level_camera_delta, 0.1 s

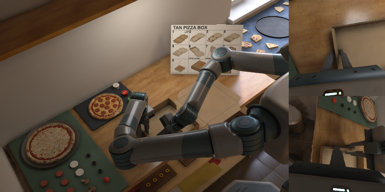R -51 1212 887, -59 80 9, -45 -42 79, 0. L -113 1253 960, 0 100 0, 81 0 59, 30. Base. Camera 1279, -6 71 70, 100 9 0

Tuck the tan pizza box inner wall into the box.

R500484500500500498500 L499492501500500500500 B500500500
